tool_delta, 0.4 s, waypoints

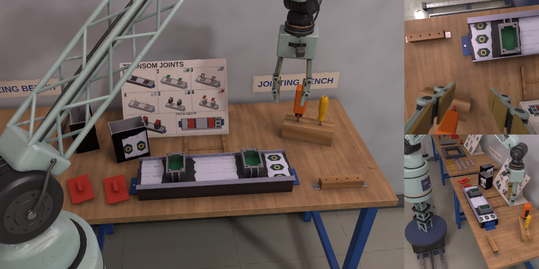R 281 743 1158, -1 100 -2, -98 0 20, 70. Base. Camera 993, -2 61 79, 100 3 0

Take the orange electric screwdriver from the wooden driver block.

R392460465500498516500 B500500500
